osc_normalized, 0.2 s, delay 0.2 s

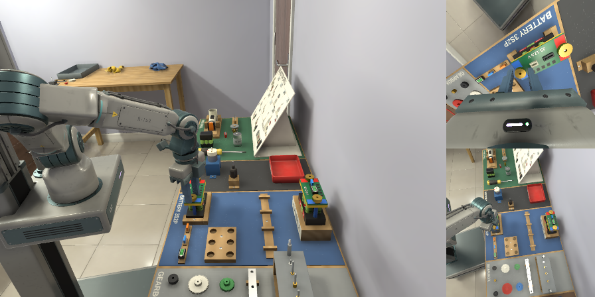R 428 -138 94, 1 0 -100, 61 79 0, 31. Base. Camera 439 -854 623, 11 87 -48, 99 -16 -6

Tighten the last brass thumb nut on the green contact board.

[0.002, 0.002, 0.001, 0.000, 0.000, 0.135, 0.44, 0.000, 0.000, 0.000]
